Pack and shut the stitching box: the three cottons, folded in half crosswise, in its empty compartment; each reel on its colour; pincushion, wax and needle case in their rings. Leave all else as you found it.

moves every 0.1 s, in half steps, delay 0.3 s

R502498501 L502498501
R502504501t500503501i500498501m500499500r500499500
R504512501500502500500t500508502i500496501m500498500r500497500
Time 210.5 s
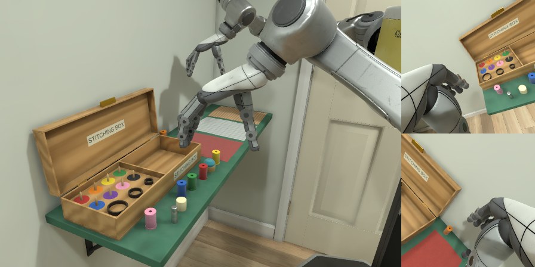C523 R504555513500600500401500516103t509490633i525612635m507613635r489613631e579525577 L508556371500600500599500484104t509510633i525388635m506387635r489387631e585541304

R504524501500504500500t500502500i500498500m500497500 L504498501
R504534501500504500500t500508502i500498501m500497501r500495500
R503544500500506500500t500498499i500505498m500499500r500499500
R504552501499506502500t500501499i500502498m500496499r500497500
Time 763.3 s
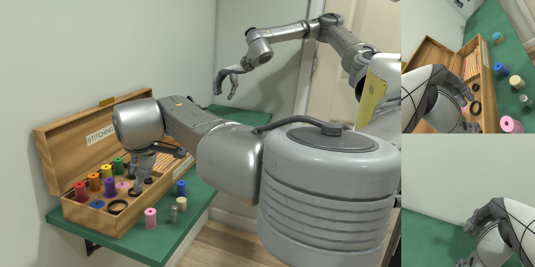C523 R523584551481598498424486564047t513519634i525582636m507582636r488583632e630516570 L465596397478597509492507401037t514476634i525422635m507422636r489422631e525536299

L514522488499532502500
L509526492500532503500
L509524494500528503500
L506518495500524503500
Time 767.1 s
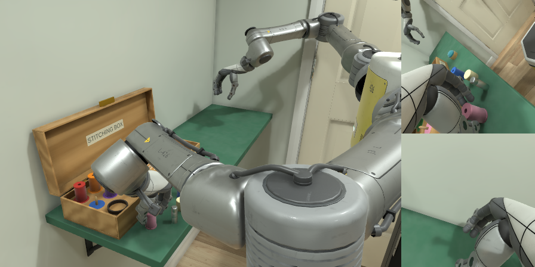C523 R523584551481598498424486564047t513519634i525582636m507582636r488583632e630516570 L471615392480596519447506415034t514474634i525424635m507424635r489425631e522547301

Lt500499500i500501500m500501500
hold
Lt500496499i500502500m500501500r500504500
Lt500499500i500502500m500502500
Lt500497500i500504500m500505500r500505500
Li500503500r500504500
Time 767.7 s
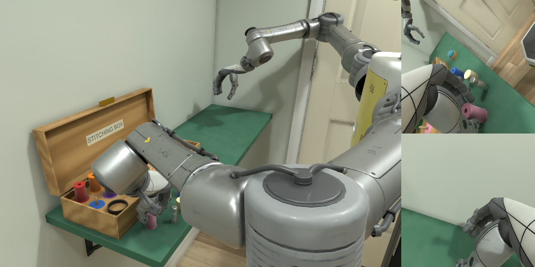C523 R523584551481598498424486564047t513519634i525582636m507582636r488583632e630516570 L471615392480596519447506415029t515471634i525426635m507426635r489427631e522547301

Lt500500501i500504500m499500500
Lt500502500i500504500r500501500
Lt500497499i499500500m500502499r500502500
Lt501492498i499501499m500504499
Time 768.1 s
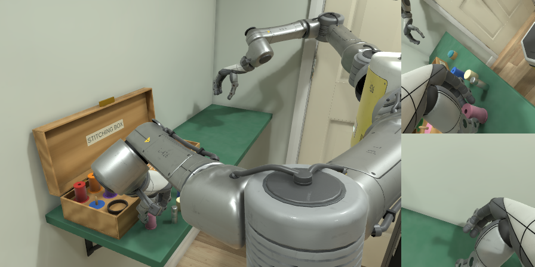C523 R523584551480598498424486564047t513519634i525582636m507582636r488583632e630516570 L471615392480596519447506415023t515469634i525430635m507429636r489433631e522547301

Lt500494499
Lt500495499i500502499
Lt500495499i500503499
Lt500494499m500504499
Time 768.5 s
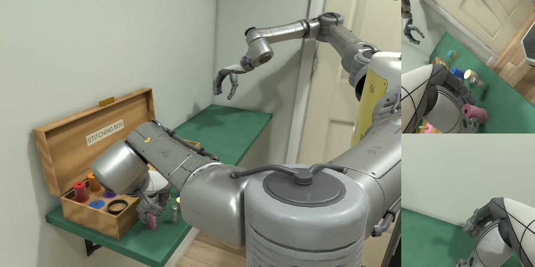C523 R523584551481598498424486564047t513519634i525582636m507582636r488583632e630516570 L470615392480596519447506415022t516468634i524431635m506429635r489435631e522547301

Lt500494499
hold
Lt500494499
L501494498t500494499i500503500m500504499r500501500
L503482500t500494499
L503468500t500493498m500505498
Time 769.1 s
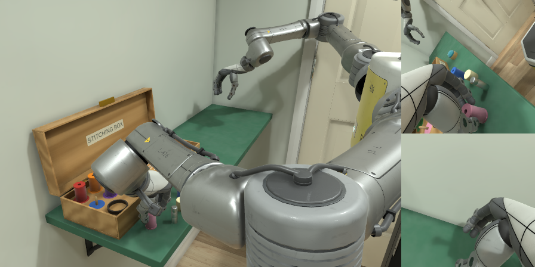C523 R523584551480598498424486564047t513519634i525582636m507582636r488583632e630516570 L471615392480596519447506415021t515468634i524432634m506429635r489435631e522547301

L503456500t500492498i500503499r500501500
L504450501500494500500t500492498m500505499
L505448504500484500500t500492498
L504450505500474500500t500492498
